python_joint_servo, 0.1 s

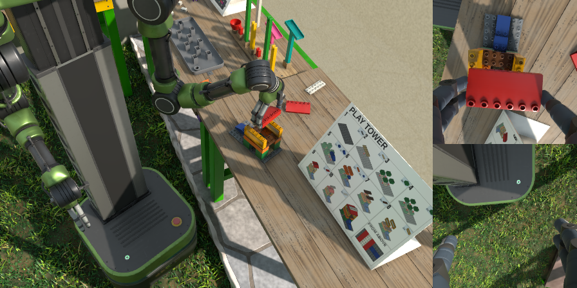R joints 2 -45 112 -1 -107 -2, 72 -222 660, 0 0 -100, 100 0 0, 126, tips 0 -75 146, 12 74 147, -12 74 147. L joints 32 -5 132 -35 -102 -133, 335 453 919, 2 1 -100, -6 100 1, 90, tips 0 53 145, 12 -54 147, -12 -54 147. Torso joints 602. Base. Camera 934 -284 1942, -47 40 -79, 64 77 0
right.servo_j([0.028, -0.782, 1.952, -0.018, -1.870, -0.028])
right.gripper.move(0.126)
right.move_thumb(0.000, -0.075, 0.146)
right.move_index(0.012, 0.074, 0.147)
right.move_middle(-0.012, 0.074, 0.147)
left.servo_j([0.559, -0.088, 2.303, -0.612, -1.775, -2.327])
left.gripper.move(0.090)
left.move_thumb(0.000, 0.053, 0.145)
left.move_index(0.012, -0.054, 0.147)
left.move_middle(-0.012, -0.054, 0.147)
torso.move(0.602)
base.move(0.000, 0.000, 0.000)

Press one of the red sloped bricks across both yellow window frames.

right.servo_j([0.026, -0.781, 1.952, -0.017, -1.870, -0.026])
left.servo_j([0.538, -0.169, 2.335, -0.600, -1.738, -2.325])
left.gripper.move(0.074)
left.move_thumb(0.000, 0.030, 0.144)
left.move_index(0.012, -0.034, 0.147)
left.move_middle(-0.012, -0.034, 0.147)
